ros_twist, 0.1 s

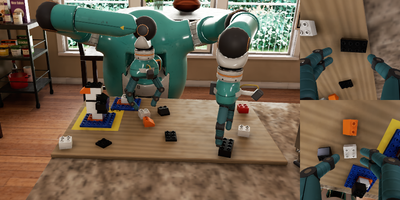R 459 -11 60, 1 0 -100, 26 -96 1, 43, tips 0 -31 145, 12 29 146, -12 29 147. L 659 189 61, -2 -1 -100, 92 -38 -1, 75, tips 0 47 145, 12 -46 147, -12 -45 147. Base. Camera 1361 -25 438, -93 3 -38, 3 100 1

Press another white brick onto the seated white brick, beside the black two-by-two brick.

right_twist: {linear: {x: 0.000, y: 0.000, z: 0.000}, angular: {x: 0.00, y: 0.00, z: 0.00}}
right_gripper: {position: 0.043}
right_thumb: {thumb_x: 0.000, thumb_y: 0.000, thumb_z: 0.000}
right_index: {index_x: 0.000, index_y: 0.000, index_z: 0.000}
right_middle: {middle_x: 0.000, middle_y: 0.000, middle_z: 0.000}
left_twist: {linear: {x: 0.033, y: 0.019, z: -0.042}, angular: {x: -0.06, y: -0.03, z: 0.04}}
left_gripper: {position: 0.075}
left_thumb: {thumb_x: 0.000, thumb_y: 0.000, thumb_z: 0.000}
left_index: {index_x: 0.000, index_y: 0.000, index_z: 0.000}
left_middle: {middle_x: 0.000, middle_y: 0.000, middle_z: 0.000}
cmd_vel: {linear: {x: 0.000, y: 0.000}, angular: {z: 0.00}}
